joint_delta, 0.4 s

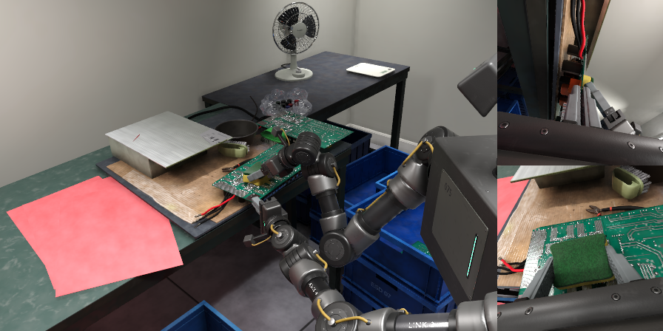R joints 34 0 43 129 -44 -105 -157, 526 -506 70, 66 -46 -59, -57 -82 0, 74. L joints 55 -19 -81 61 7 -10 -40, 536 -380 40, 41 -91 0, 0 1 100, 3. Torso joints 518. Camera 497 721 772, 4 -87 -48, -100 -2 -6

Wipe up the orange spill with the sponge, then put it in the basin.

R566533563450530497399499 L500499499497501503499497
